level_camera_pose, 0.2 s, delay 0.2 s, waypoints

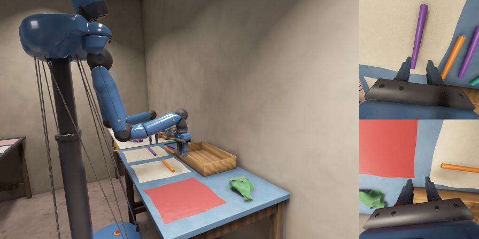R 1 389 1102, 0 100 0, -67 0 74, 32. L -226 449 1560, 1 100 0, 90 0 43, 40. Base. Camera 541, -1 17 99, 100 4 0
R500597526500600500433500574032 L443612640501600500590500543040 B500500500

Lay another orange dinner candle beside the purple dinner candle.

B508500500
